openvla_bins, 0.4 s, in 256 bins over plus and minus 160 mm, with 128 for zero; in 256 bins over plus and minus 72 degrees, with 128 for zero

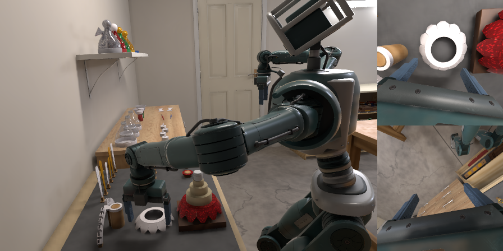R 374 -128 1309, 5 96 26, -43 26 -87, 110. L -116 273 768, 7 93 35, 98 0 -20, 105. Base. Camera 1306, -5 -96 -26

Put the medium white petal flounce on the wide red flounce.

128 128 128 128 128 128 255 129 146 133 128 128 128 242 128 128 128
